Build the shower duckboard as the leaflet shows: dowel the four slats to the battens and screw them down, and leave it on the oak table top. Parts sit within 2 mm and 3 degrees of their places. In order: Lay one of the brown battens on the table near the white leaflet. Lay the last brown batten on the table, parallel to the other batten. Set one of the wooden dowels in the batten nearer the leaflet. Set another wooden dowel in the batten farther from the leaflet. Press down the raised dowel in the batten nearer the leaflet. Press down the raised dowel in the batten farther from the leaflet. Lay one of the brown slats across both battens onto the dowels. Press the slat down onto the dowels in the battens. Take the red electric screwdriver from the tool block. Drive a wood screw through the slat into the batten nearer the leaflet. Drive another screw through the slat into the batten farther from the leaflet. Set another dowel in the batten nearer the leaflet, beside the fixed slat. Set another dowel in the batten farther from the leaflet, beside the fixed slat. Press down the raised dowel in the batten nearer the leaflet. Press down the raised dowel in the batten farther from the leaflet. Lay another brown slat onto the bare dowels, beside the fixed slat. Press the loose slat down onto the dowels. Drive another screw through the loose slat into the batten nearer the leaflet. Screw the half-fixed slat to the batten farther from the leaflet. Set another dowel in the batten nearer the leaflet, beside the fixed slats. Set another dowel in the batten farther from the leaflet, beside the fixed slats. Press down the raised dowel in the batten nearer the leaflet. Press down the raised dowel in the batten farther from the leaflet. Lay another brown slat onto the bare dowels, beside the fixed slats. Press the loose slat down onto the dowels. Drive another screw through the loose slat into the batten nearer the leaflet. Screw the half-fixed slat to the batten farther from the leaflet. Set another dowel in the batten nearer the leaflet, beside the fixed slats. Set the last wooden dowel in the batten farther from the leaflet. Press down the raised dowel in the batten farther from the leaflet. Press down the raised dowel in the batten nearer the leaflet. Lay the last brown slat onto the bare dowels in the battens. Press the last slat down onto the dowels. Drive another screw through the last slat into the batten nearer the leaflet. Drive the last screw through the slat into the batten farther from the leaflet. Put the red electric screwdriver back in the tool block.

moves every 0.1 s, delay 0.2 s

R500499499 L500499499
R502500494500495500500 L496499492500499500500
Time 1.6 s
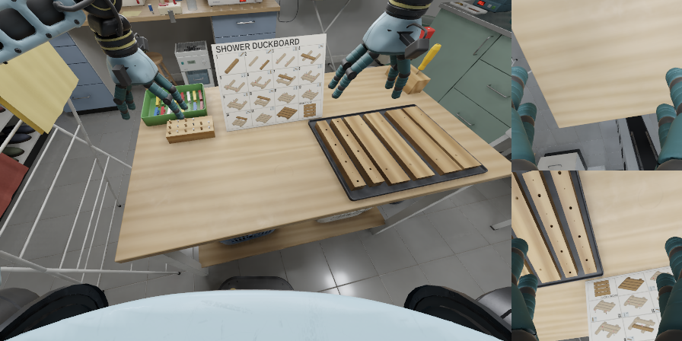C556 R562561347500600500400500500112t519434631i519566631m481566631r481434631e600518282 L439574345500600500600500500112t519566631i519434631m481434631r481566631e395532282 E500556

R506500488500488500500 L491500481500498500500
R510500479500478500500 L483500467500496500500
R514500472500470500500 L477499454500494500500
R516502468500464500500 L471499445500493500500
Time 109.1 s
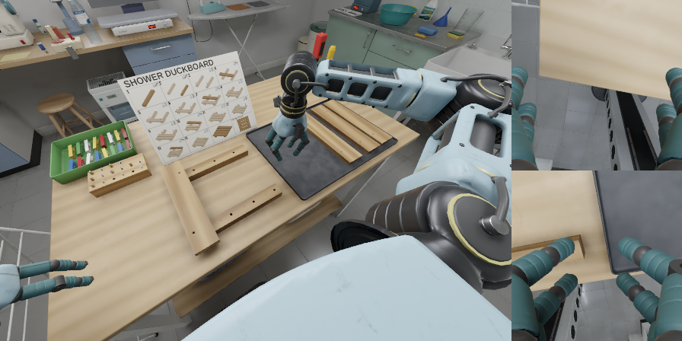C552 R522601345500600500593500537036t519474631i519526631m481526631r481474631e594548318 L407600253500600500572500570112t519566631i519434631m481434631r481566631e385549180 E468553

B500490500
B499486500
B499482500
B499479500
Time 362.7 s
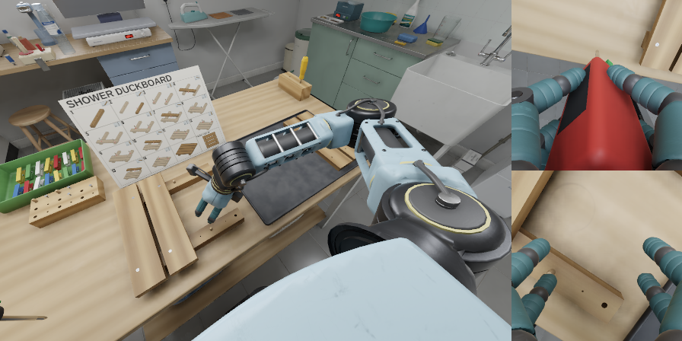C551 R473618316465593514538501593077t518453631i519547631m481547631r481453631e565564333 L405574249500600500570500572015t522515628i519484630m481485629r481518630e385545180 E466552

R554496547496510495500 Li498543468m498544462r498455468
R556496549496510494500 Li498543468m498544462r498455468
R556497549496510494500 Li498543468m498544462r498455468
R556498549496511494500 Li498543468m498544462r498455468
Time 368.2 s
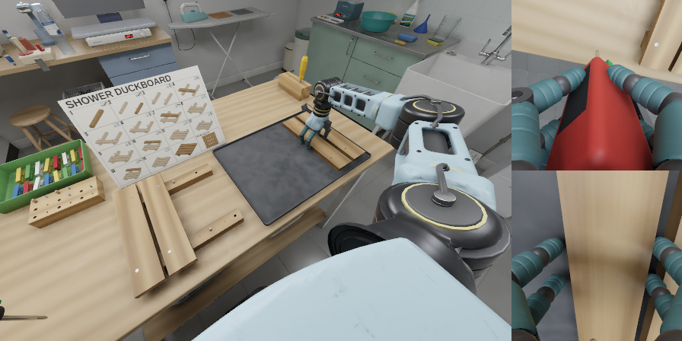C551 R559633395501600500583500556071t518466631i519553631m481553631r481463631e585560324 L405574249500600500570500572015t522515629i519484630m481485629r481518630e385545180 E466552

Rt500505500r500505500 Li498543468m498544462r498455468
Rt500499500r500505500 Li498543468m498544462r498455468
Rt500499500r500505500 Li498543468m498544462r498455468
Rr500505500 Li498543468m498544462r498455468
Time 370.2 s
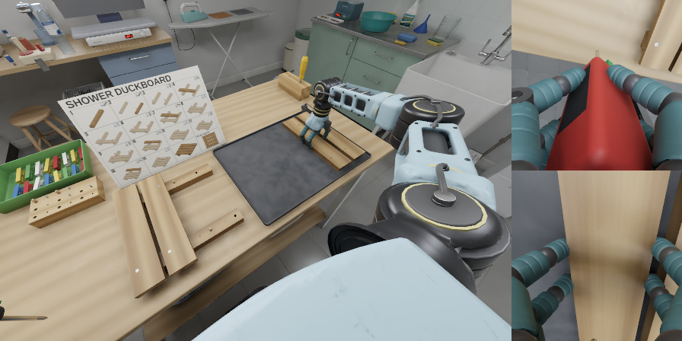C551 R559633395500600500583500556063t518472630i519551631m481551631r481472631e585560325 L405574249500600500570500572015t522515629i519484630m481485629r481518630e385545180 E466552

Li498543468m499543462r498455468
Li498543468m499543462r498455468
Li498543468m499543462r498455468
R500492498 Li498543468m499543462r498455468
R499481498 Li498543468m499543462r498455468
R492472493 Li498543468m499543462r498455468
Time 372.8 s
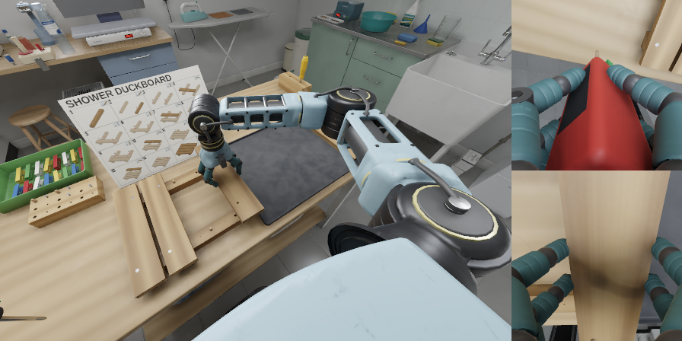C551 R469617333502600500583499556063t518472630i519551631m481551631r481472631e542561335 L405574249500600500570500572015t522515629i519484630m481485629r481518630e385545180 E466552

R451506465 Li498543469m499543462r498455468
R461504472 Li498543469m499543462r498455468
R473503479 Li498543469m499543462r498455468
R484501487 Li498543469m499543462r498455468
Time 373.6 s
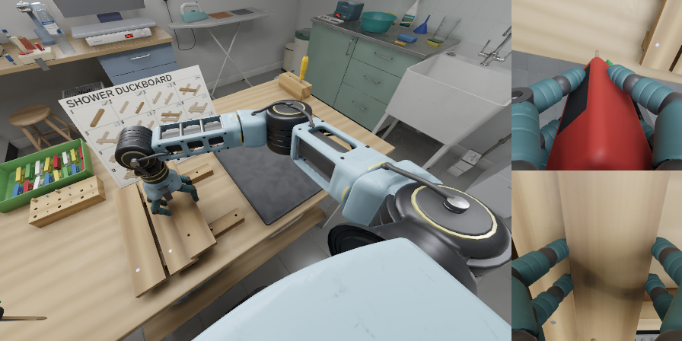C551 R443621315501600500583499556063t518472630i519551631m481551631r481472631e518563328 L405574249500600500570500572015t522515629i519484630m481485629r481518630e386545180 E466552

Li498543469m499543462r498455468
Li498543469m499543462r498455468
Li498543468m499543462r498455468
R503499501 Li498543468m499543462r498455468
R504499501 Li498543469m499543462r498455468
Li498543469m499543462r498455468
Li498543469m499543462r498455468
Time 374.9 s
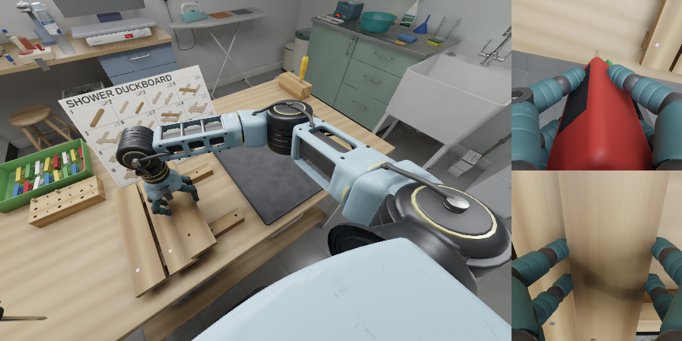C551 R444621316501600500583500556063t518472630i519551631m481551631r481472631e520563329 L405574249500600500570500572015t522515629i519484630m481485629r481518630e386545180 E466552

R513506507496500504500 Li498543468m499543462r498455468
R506505503 Li498543469m499543462r498455468
Li498543469m499543462r498455468
Li498543469m499543462r498455468
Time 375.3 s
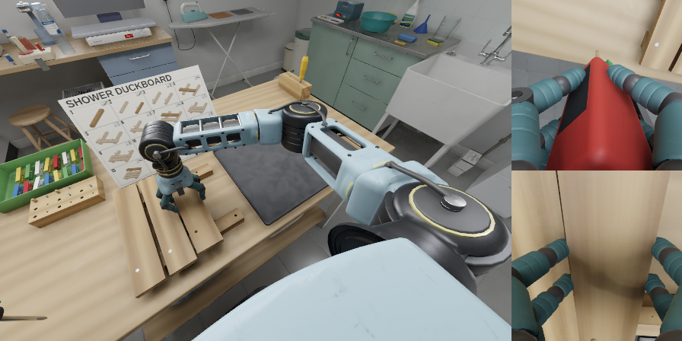C551 R448623318493600494583509555063t518472630i519551631m481551631r481472631e528566331 L405573249500600500570500572015t522515629i519484630m481485629r481518630e385545180 E466552

Li498543468m499543462r498455468
Li498543468m499543462r498455468
Li498543469m499543462r498455468
R503500500 Li498543469m499543462r498455468
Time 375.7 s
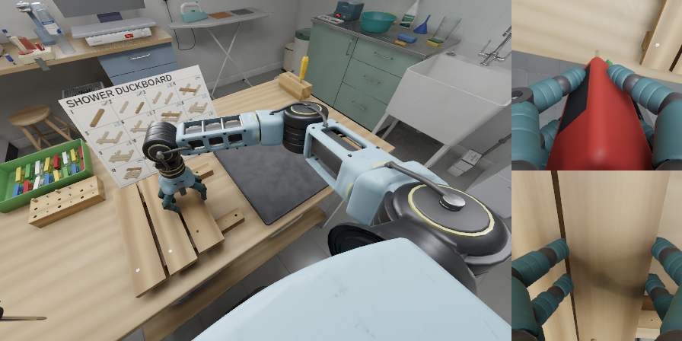C551 R448623319494600493583509555063t518472630i519551631m481551631r481472631e528566332 L405574249500600500570500572015t522515629i519484630m481485629r481518630e386545180 E466552

R503502500 Li498543468m499543462r498455468
R503504500499500500500 Li498543468m499543462r498455468
R502504500 Li498543468m499543462r498455468
Li498543469m499543462r498455468
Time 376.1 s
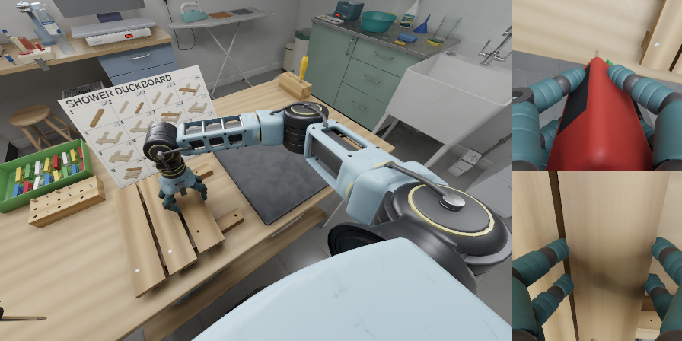C551 R448624319494600493583509555063t518472630i519551631m481551631r481472631e528566332 L405574249500600500570500572015t522515629i519484630m481485629r481518630e386545180 E466552

Ri500455493m500455493r500539483 Li498543469m499543462r498455468
Li498543468m499543462r498455468
R503500500499500502500 Li498543468m499543462r498455468
Li498543468m499543462r498455468
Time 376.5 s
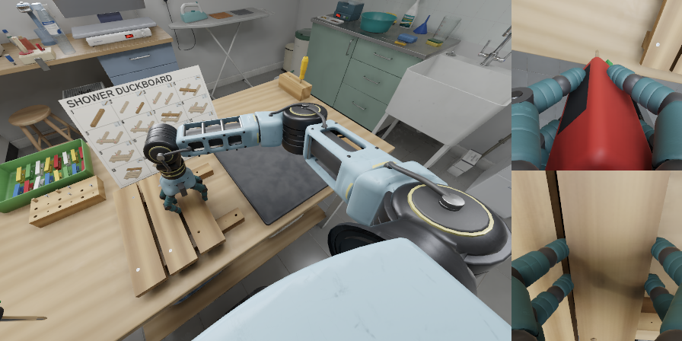C551 R449625319495600494583508555063t518472630i519551631m481551631r481472631e528566332 L405574249500600500570500572015t522515629i519484630m481485629r481518630e386545181 E466552

Li498543469m499543462r498455468
R502500500 Li498543469m499543462r498455468
R502499500 Li498543468m499543462r498455468
Rt500520495i500464497m500464497r500533488 Li498543468m499543462r498455468
Rt500508499i500486501m500486501r500513497 Li498543468m499543462r498455468
Rt500499500i500501500m500501500r500499500 Li498543469m499543462r498455468
Rt500498500i500503500m500503500r500498500 Li498543469m499543462r498455468
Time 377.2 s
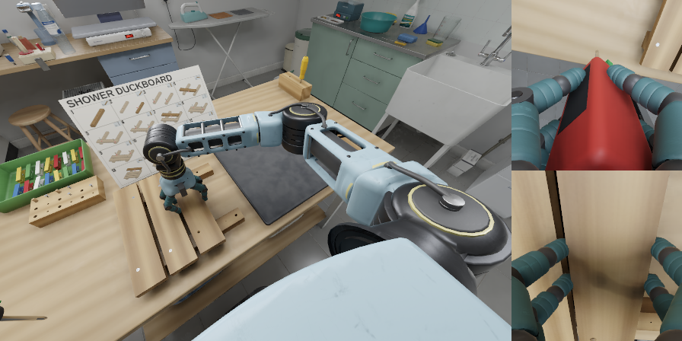C551 R449625319495600494583507555064t518471631i519551631m481551631r481471632e528566332 L405574249500600500570500572015t522515629i519484630m481485629r481518630e386545180 E466552

Rt500496499i500505500m500505500r500496499 Li498543468m499543462r498455468
Rt500478500i500515500m500515500r500477499 Li498543468m499543462r498455468
Rt500469498m500513500r500468497 Li498543468m499543462r498455468
Rt500469498i500508500m500508500 Li498543468m499543462r498455468
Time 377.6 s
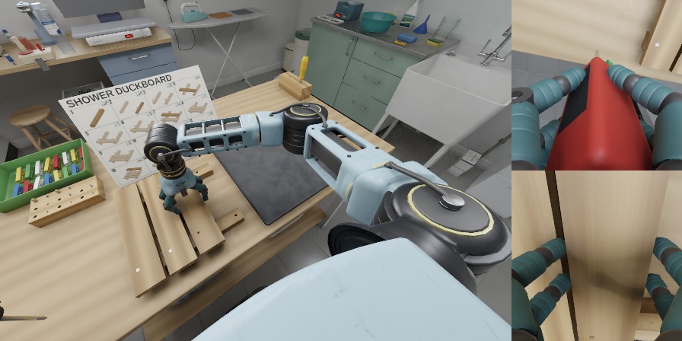C551 R449625319494600493583509555073t518466631i519555631m481555631r481466631e529566332 L405574249500600500570500572015t522515629i519484630m481485629r481518630e386545180 E466552

Rt500491499i500499500m500499500r500490499 Li498543469m499543462r498455468
Rt500503501i500494500m500494500r500501501 Li498543469m499543462r498455468
Rt500506501i500492500m500492500 Li498543468m499543462r498455468
Ri500494500m500494500r500503501 Li498543468m499543462r498455468
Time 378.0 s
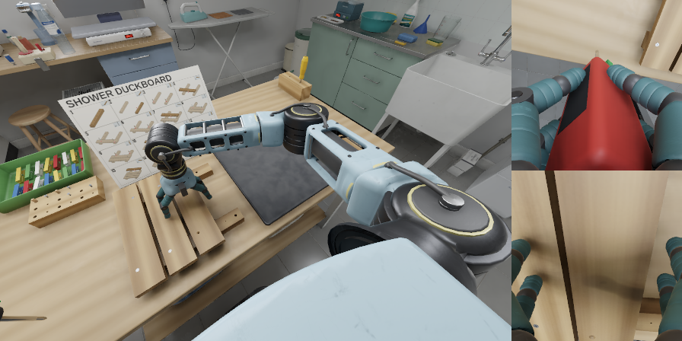C551 R448625319493600493583509555112t518437630i519566631m481566631r481439630e528566332 L405574249500600500570500572015t522515629i519484630m481485629r481518630e386545180 E466552

Li498543468m499543462r498455468
Li498543468m499543462r498455468
Li498543468m499543462r498455468
Li498543468m499543462r498455468
Li498543468m499543462r498455468
Li498543468m499543462r498455468
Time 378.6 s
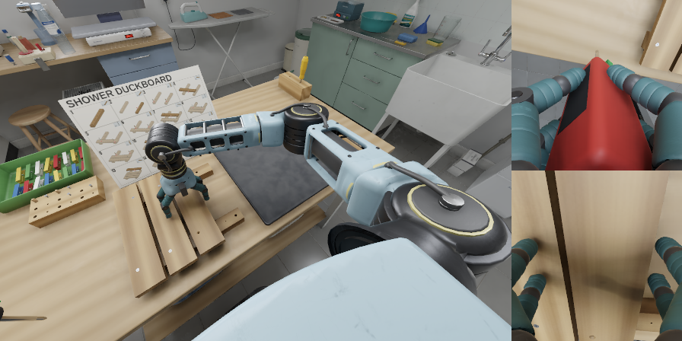C551 R448625319493600493583510555099t518443631i519557631m481557631r481443631e528566332 L405574249500600500570500572015t522515629i519484630m481485629r481518630e385545180 E466552

Li498543468m499543462r498455468
R502496500 Li498543468m499543462r498455468
R502492499 Li499543468m499543462r498455468
R502489499 Li499543468m499543462r498455468
R502487499 Li499543468m499543462r498455468
R503487498 Li499543468m499543462r498455468
R504488496 Li499543468m499543462r498455468
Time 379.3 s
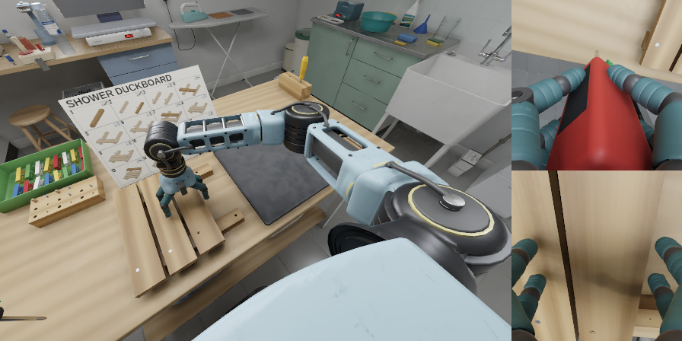C551 R449622319493600493583510555099t518443631i519557631m481557631r481443631e529565332 L405574249500600500570500572015t522515629i519484630m481485629r481518630e385545180 E466552

R507490493501500500500 Li499543468m499543462r498455468
R510493491501500499500t500506500i500496500m500495500r500505500 Li499543468m499543462r499455468
R512496487t500513500i500488500m500488500r500512500 Lt497469481i499543468m499543462r499455468
R514498485501500498500t500513500m500488500r500512500 Li499543468m499543462r499455467
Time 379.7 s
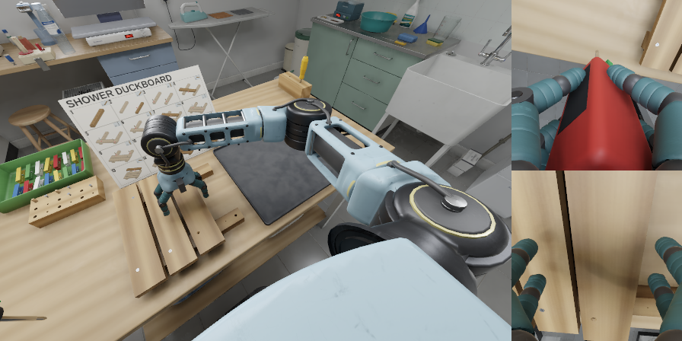C551 R450618318493600493583509555099t518443631i519557631m481557631r481443631e529564333 L405574249500600500570500572015t522515629i519484630m481485629r481518630e385545180 E466552

R516500483502500498500t500513500i500489500m500488500r500511500 Li499543468m499543462r499455468
R517500482502500498500t500513501i500489500m500488500r500511500 Li499543468m499543462r499455468
R518500481502500498500t500513500i500489500m500488500r500512500 Li499543468m499543462r499455468
R518500482t500512500i500489500m500488500r500512500 Li499543469m499543462r499455468
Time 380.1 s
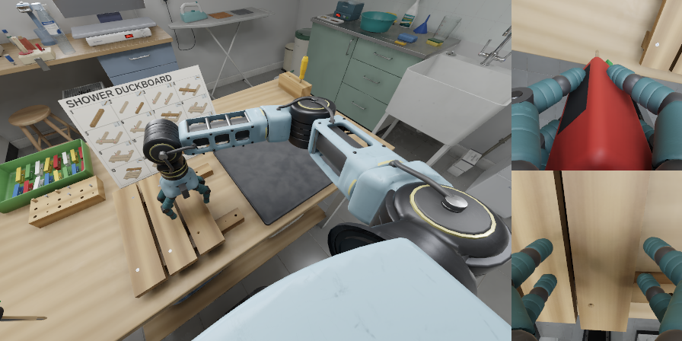C551 R455618312495600495583507555069t518459631i519545631m481543631r481456631e532564333 L405574249500600500570500572015t522515628i519484630m481485629r481518630e385545180 E466552

R517500483501500498500t500507500i500488500m500488500r500512500 Li499543468m499543462r499455467
R516500484501499498500t500505500i500488500m500490500r500511500 Li499543468m499543462r499455467
R514500485t500504500i500495500m500495500r500505500 Li499543468m499543462r499455468
R513500486501500499500t500501500i500498500m500499500 Li499543468m499543462r499455468
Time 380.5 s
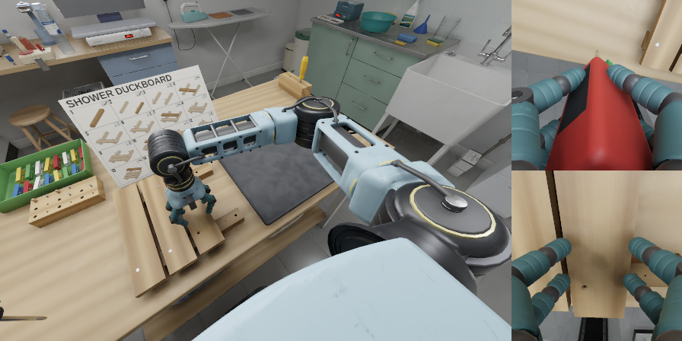C551 R460618306497600497583504555042t518473631i519531631m481529631r481470631e534564334 L405574249500600500570500572015t522515628i519484630m481485629r481518630e385545180 E466552

R512500488501500499500t500506499i500491498m500490498r500509498 Li499543468m499543462r499455468
R511500489501500499500t500501500i500497500m500498500r500503500 Li499543468m499543462r499455467
R509501491501500499500r500501500 Li499543468m499543462r499455467
R508502492501500499500 Li499543468m499543462r499455467
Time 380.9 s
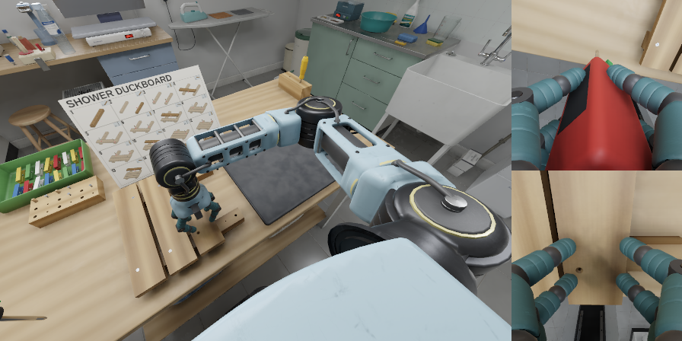C551 R464618302498600499583502556034t518476631i519526631m481525631r481475631e535564334 L405574249500600500570500572015t522515628i519484630m481485629r481518630e385545180 E466552

R506503494 Li499543468m499543462r499455468
R505504495 Li499543468m499543462r499455468
R504505497 Li499543468m499543462r499455467
R503506498 Li499543468m499543462r499455467
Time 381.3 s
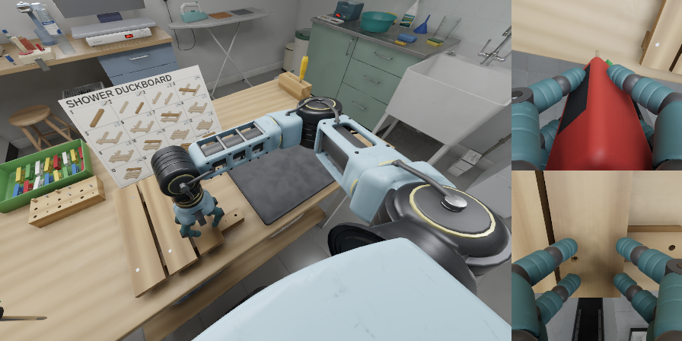C551 R466619299499600500583501556032t518476631i519524631m481524631r481476631e535564334 L405574249500600500570500572015t522515628i519484630m481485629r481518630e385545180 E466552

R502505499 Li499543468m499543462r499455467
R502505499 Li499543468m499543462r499455467
R501506499 Li499543468m499543462r499455467
R501508499 Li499543468m499543462r499455467
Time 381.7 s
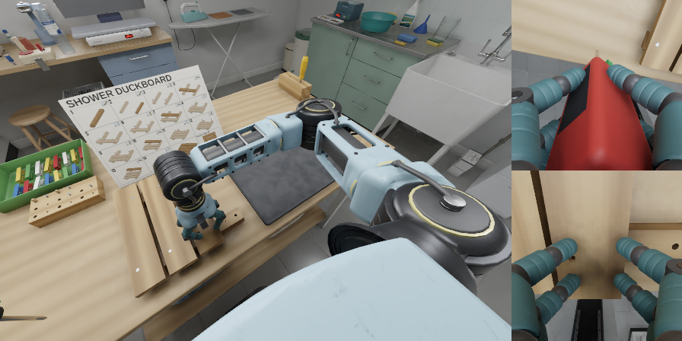C551 R467621298499600500583500556032t518476631i519524631m481524631r481476631e535565334 L405574249500600500570500572015t522515628i519484630m481485629r481518630e385545180 E466552

R501509500 Li499543468m499543462r499455467
R502511500 Li499543468m499543462r499455467
R502513500 Li499543468m499543462r499455467
R502515500 Li499543468m499543462r499455467
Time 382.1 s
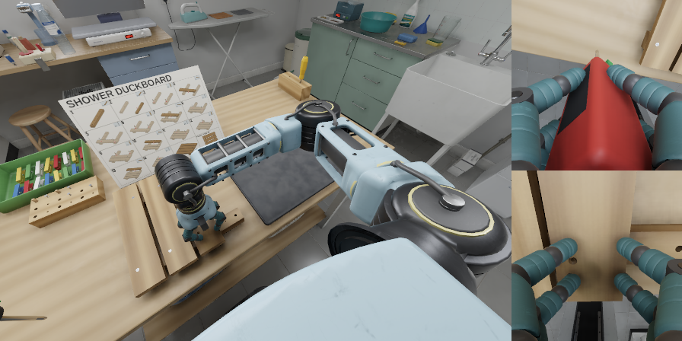C551 R467623298499600501583500556032t518476631i519524631m481524631r481476631e535566334 L405574249500600500570500572015t522515628i519484630m481485629r481518630e385545181 E466552

R501514500 Li499543468m499543462r499455467
Ri500499500 Li499543468m499543462r499455467
Rm500499500 Li499543468m499543462r499455467
R502512501 Li499543468m499543462r499455467
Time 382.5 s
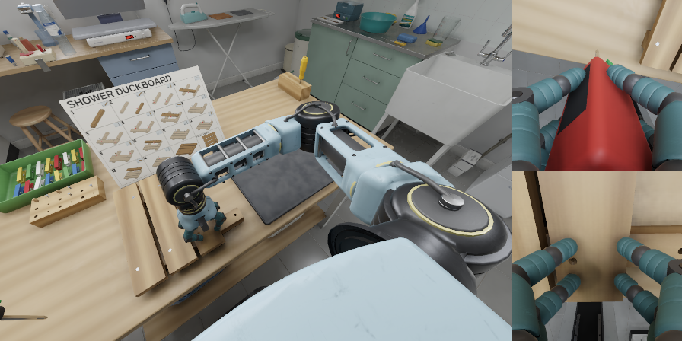C551 R466624299499600501583500556032t518476631i519525631m481525631r481477631e534567334 L405574249500600500570500572015t522515628i519484630m481485629r481518630e385545181 E466552

Rr500499501 Li499543468m499543462r499455467
R502511501t500496501i500501501m500501501r500496501 Li499543468m499543462r499455467
R502504500499500499500m500502501r500495501 Li499543468m499543462r499455467
R501495500t501495501i500502501 Li499543468m499543462r499455467
R498485504500500500500m500503501r500495501 Li499543468m499543462r499455467
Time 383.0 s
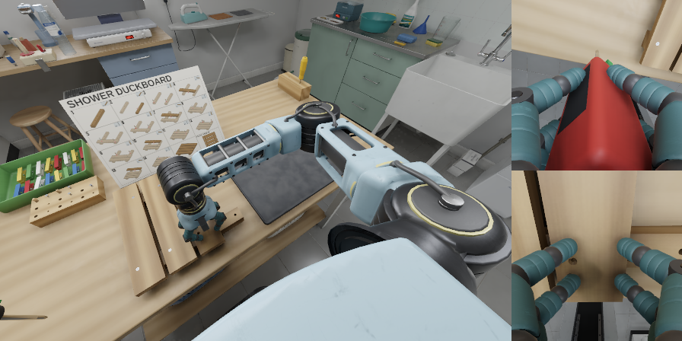C551 R466624299499600501583500556032t518476631i519525630m481524630r481476631e535567334 L405574249500600500570500572015t522515628i519484630m481485629r481518630e385545181 E466552

R493477510501500501500t500496501 Li499543468m499543462r499455467
R483479524504500503500t499500500r500501500 Li499543468m499543462r499455467
R473487538506500504500t499504500i500498500m500498500r500504500 Li499543468m499543462r499455467
R464493551508500505500t500507498i500490498m500490498r500510498 Li499543468m499543462r499455467
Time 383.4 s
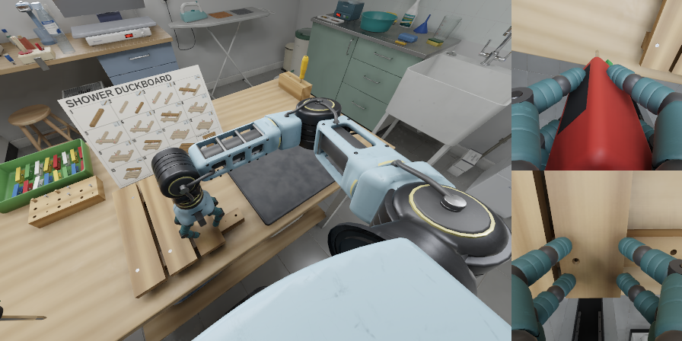C551 R464618302498600502583500556039t519472632i519526631m481527631r481472632e534564334 L405573249500600500570500572015t522515628i519484630m481485629r481518630e385545180 E466552

R459497557509500506500t500503500i500498500m500498500r500503500 Li499543468m499543462r499455467
R457498560510500507500t500501500 Li499543468m499543462r499455467
R457499560510500507500 Li499543468m499543462r499455467
R460499557510500507500m500501500r500499500 Li499543468m499543462r499455467
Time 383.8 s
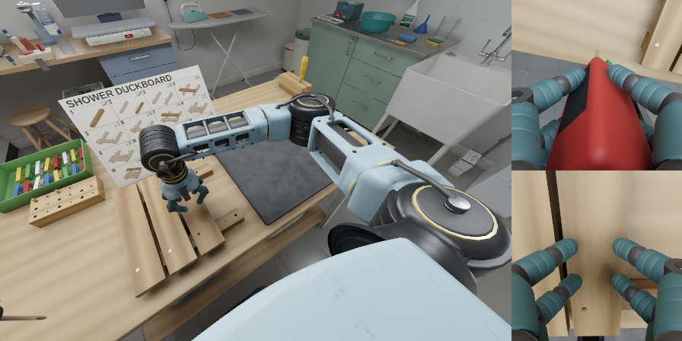C551 R452617318494599510583500556029t518476631i519522631m481522631r481478631e530562333 L405574249500600500570500572015t522515628i519484630m481485629r481518630e385545180 E466552

R463499552510500507500 Li499543468m499543462r499455467
R470500543509500506500 Li499543468m499543462r499455467
R477502533507499505500 Li499543468m499543462r499455467
R486507521 Li499543468m499543462r499455467
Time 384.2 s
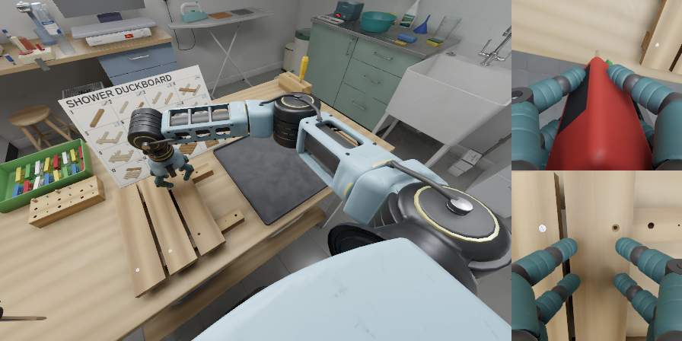C551 R437617338487597520583500556031t518476631i519524631m481524631r481476631e522560331 L405574249500600500570500572015t522515628i519484630m481485629r481518630e386545180 E466552

R493511512503500503500 Li499543468m499543462r499455467
R498512505 Li499543468m499543462r499455467
R501511501 Li499543468m499543462r499455467
R501510500 Li499543468m499543462r499455467
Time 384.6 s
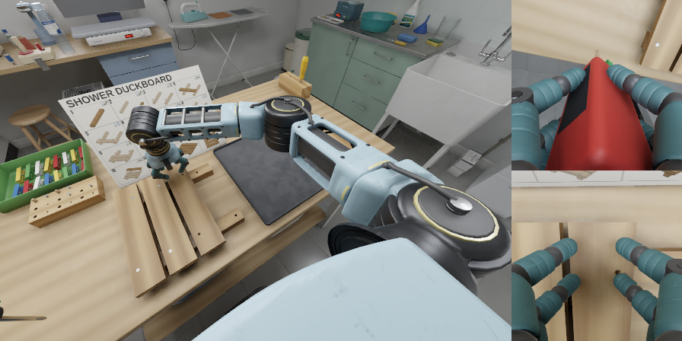C551 R432619345484596524583500556031t518476631i519524631m481524631r481476631e518561328 L405574249500600500570500572015t522515628i519484630m481485629r481518630e386545180 E466552

R501510500 Li499543468m499543462r499455467
R501510501 Li499543468m499543462r499455467
R501512501 Li499543468m499543462r499455467
R502512502r500498501 Li499543468m499543462r499455467
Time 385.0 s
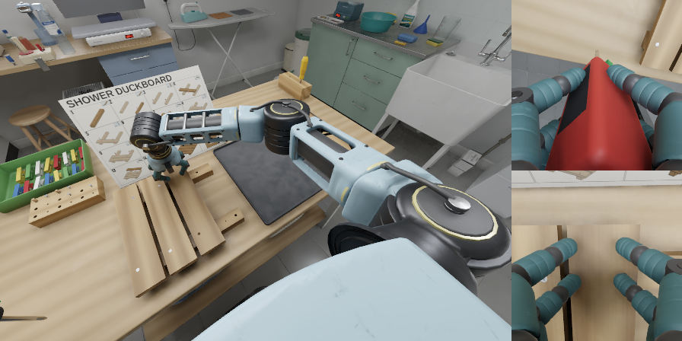C551 R431622346483595525583501556031t518476631i519524631m481524631r481477630e517563329 L405574249500600500570500572015t522515628i519484630m481485629r481518630e385545181 E466552

Li499543468m499543462r499455467
Rr500497502 Li499543468m499543462r499455467
Li499543468m499543462r499455467
Rm500501501r500497503 Li499543468m499543462r499455467
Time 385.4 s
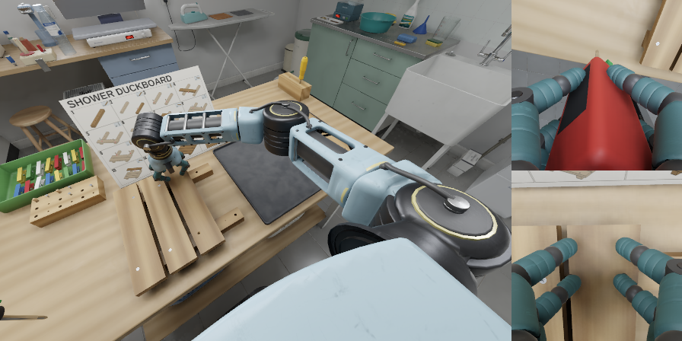C551 R431623347482595524583501556031t518476631i519524631m481523630r481477629e517563329 L405574249500600500570500572015t522515628i519484630m481485629r481518630e385545181 E466552

Li499543468m499543462r499455467 E501500
E512500
Rm500501501r500497503 E536500
R502510501r500496504 E567500
E599500
R502510501m500501501 E626500
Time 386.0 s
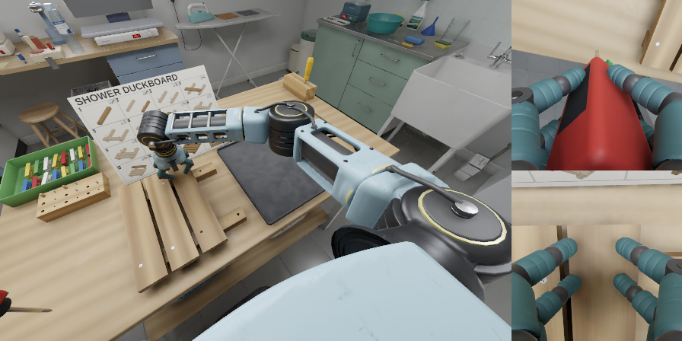C551 R440623352484596525587502549031t518476631i519524631m481524631r481477630e525563327 L407574257500600500575500566015t522515628i519484630m481485629r481518630e381545191 E471552

Rm500501501r500495503 E645500
Rr500494503 E655500
E654500
Rm500501500r500493503 E644500
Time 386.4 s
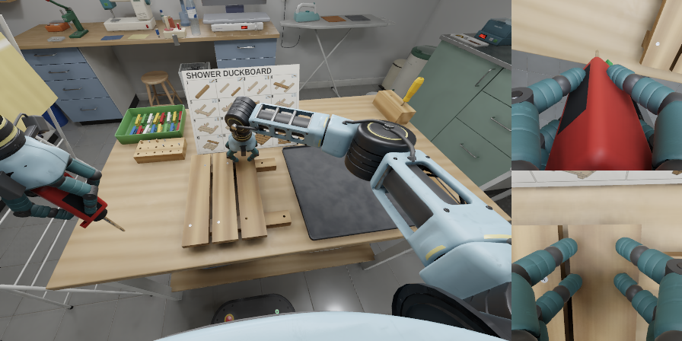C551 R500622366496596529600502505031t518476631i519524631m481524631r481478631e565563307 L428574296500600500597500526015t522515628i519484630m481485629r481518630e376545248 E497552

E624500
E597500
Rr500492503 E563500
hold
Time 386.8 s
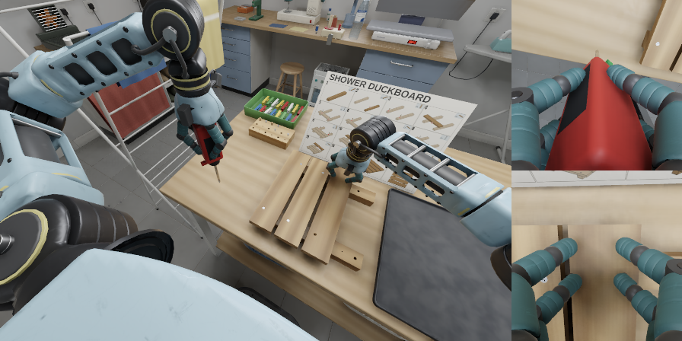C551 R580622341514596526584502445031t518476631i519524631m481524631r481478631e598563255 L481574327500600500593500463015t522515628i519484630m481485629r481518630e411545319 E533552

Rr500491503
hold
hold
Rm500502500r500491503
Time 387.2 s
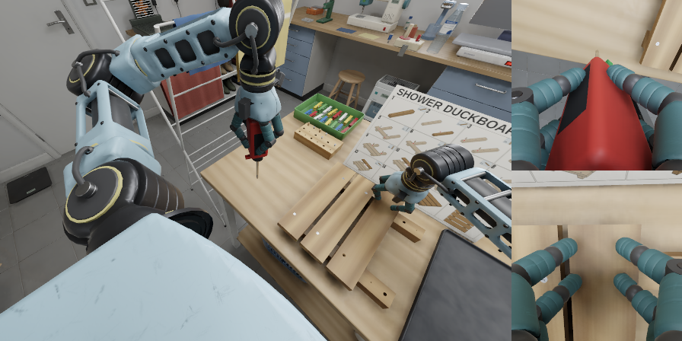C551 R602622321519596522570502428031t518476631i519524631m481524631r481478631e600563233 L502574329500600500583500444015t522515628i519484630m481485629r481518630e432545337 E546552

Rr500490503
Rt500499500i500501500r500489503
R501505499t500498500i500502500m500503500r500488503
R500496499r500487503
R501486495
R501475490499500499500r500488502
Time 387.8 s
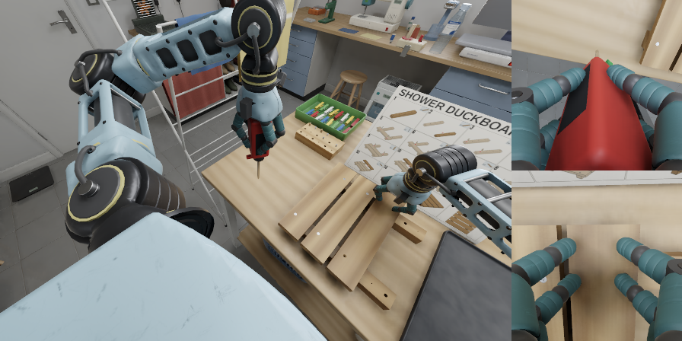C551 R602622321520596522570502428034t518475631i519525631m481525631r481477631e600563233 L502574329500600500583500444015t522515628i519484630m481485629r481518630e432545337 E546552

R503467475498502501500m500500501r500502499
R505464458497503503500m500499500r500507498
R509465445496504504500r500508498
R511465437496504505500
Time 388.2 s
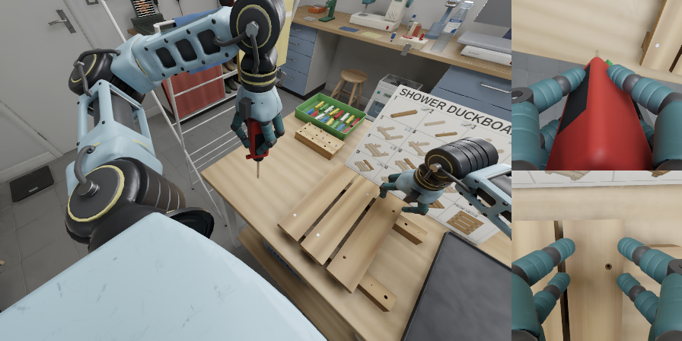C551 R603612313520596519568501427035t518474631i519525631m481527631r481469633e604558226 L502573328500600500583500444015t522515628i519484630m481485629r481518630e431545336 E546552

R512471433495505506500r500503499
R512479429494505507500
R513488427494505507500
R513495425494505506500
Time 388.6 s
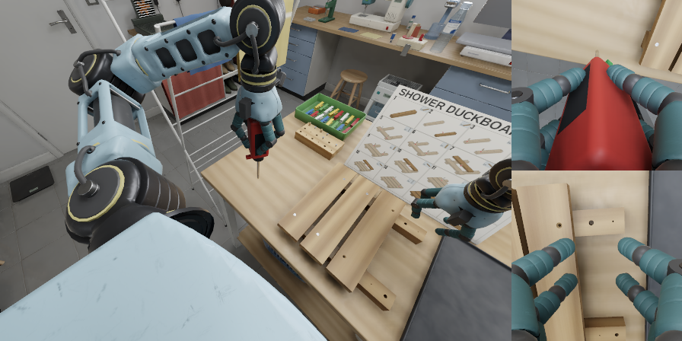C551 R607602291515598515564502423035t518474631i519526631m481526631r481474631e612555207 L502574329500600500583500444015t522515628i519484630m481485629r481518630e430545336 E546552

R513498424494505506500
R513500423494505506500
R512500424494504507500
R512500426494504507500
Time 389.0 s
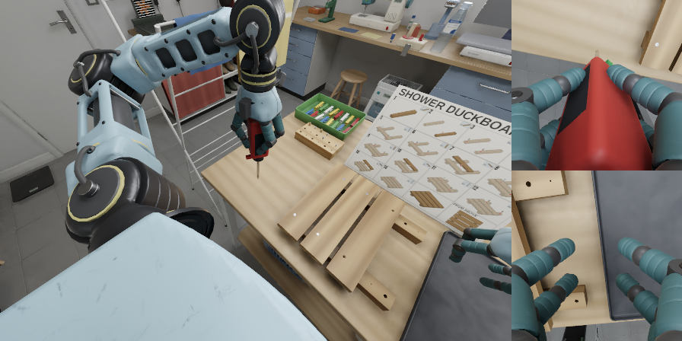C551 R611601265509599509560501420035t518474631i519526631m481526631r481474631e614554184 L502574329500600500583500444015t522515628i519484630m481485629r481518630e430545336 E546552

R511500432495504506500
R509500440495504505500
R507500453496503504500
R505500466497502503500
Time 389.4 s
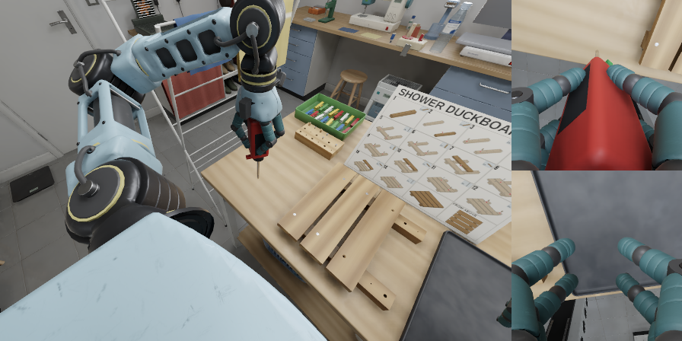C551 R615601242503600503556501417035t518474631i519526631m481526631r481474631e608553164 L502574329500600500583500444015t522515628i519484630m481485629r481518630e431545336 E546552

R503500479
hold
hold
hold
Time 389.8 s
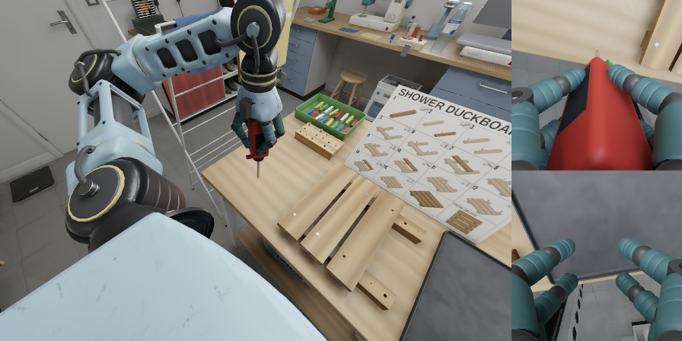C551 R617601233500600501554501416035t518474631i519526631m481526631r481474631e605553157 L502574329500600500583500444015t522515628i519484630m481485629r481518630e431545337 E546552

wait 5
B500500499
B499502493
B497506482
R498499499 B495510470
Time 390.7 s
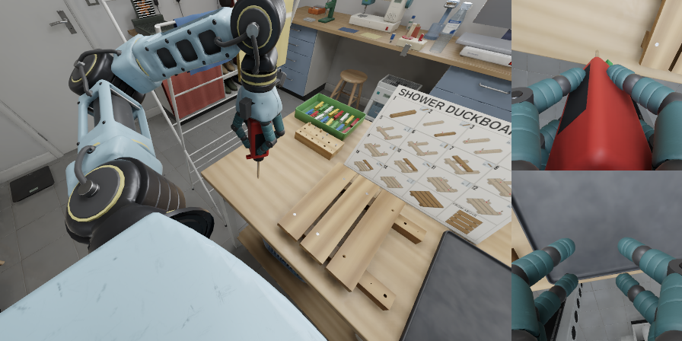C551 R617601232500600501554501416035t518474631i519526631m481526631r481474631e605553156 L502574329500600500583500444015t522515628i519484630m481485629r481518630e431545336 E546552

B493514459
B492517449
B490520440
B489522433
